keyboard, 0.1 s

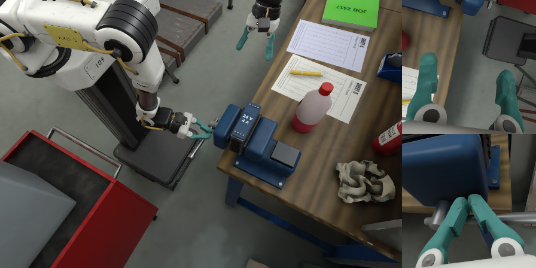R -21 667 327, 92 31 -23, -24 0 -97, 0. L 117 493 494, -19 93 -32, -87 0 49, 72. Camera 762, -6 90 44, 100 6 0

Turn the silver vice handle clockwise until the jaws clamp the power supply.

R> d5 f21 w8
